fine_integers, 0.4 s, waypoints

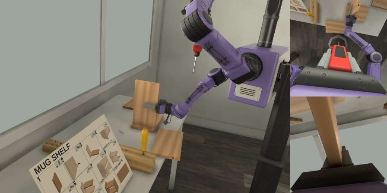R 596 136 918, 96 29 -1, -29 96 1, 22. L 319 151 1332, 1 -1 -100, 27 -96 1, 46. Base. Camera -151 1261 1458, 53 -78 -34, -81 -58 7
59565,13587,91803,-2315,15732,2374,2228,31888,15123,133168,31025,4261,161,4602,0,0,0

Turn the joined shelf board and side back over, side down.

59579,13403,91790,-2162,15727,2461,4428,31783,15056,133345,31031,4262,173,3601,-76,-2,-1
